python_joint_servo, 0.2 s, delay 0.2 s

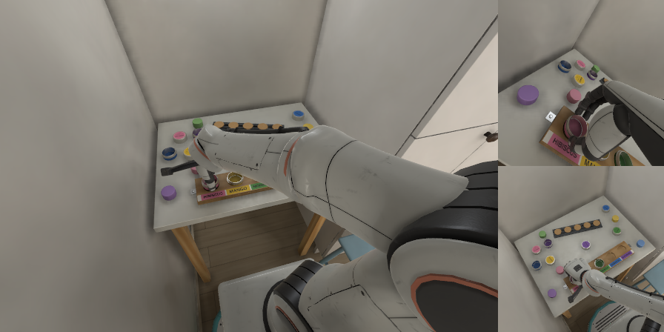R joints -23 -14 136 -37 30 36, 484 153 55, 0 -1 -100, 100 4 0, 48, tips 21 33 176, 34 102 178, 9 102 178, -14 61 80, -31 59 72. Torso joints 417. Camera 17 137 622, 65 -17 -74, -25 -97 0
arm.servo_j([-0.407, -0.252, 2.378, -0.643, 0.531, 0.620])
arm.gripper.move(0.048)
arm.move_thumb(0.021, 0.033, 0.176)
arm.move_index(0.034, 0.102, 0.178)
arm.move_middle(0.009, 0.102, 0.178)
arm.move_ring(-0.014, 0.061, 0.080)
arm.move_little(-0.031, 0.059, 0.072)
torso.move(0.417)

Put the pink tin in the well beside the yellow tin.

arm.servo_j([-0.407, -0.232, 2.392, -0.672, 0.496, 0.671])
arm.gripper.move(0.050)
arm.move_thumb(0.021, 0.031, 0.177)
arm.move_index(0.034, 0.104, 0.178)
arm.move_middle(0.009, 0.103, 0.178)
arm.move_ring(-0.015, 0.061, 0.080)
arm.move_little(-0.030, 0.059, 0.073)
